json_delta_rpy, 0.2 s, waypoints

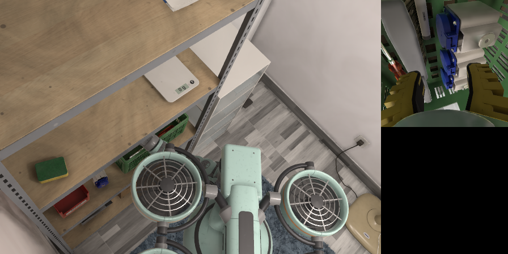R 561 399 134, 47 -7 -88, 58 78 25, 55. Camera -230 385 1739, 45 -14 -88, 6 -98 19

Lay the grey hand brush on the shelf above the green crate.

{"arm": {"position": {"x": 4.4, "y": -36.4, "z": -17.0}, "rotation": {"roll": -7.9, "pitch": -0.1, "yaw": -5.5}, "grip": 0.62}}
